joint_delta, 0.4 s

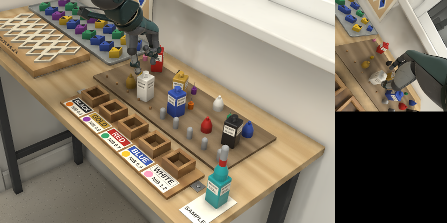R joints -12 55 96 -8 -13, 662 135 106, 5 -12 -99, 93 37 0, 26, tips 15 19 124, 15 76 125, 6 44 74. Torso joints 757. Camera 208 -632 606, 46 67 -58, 84 -53 6

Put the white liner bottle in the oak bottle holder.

R500528485488493501t500500500i500500500m500500500
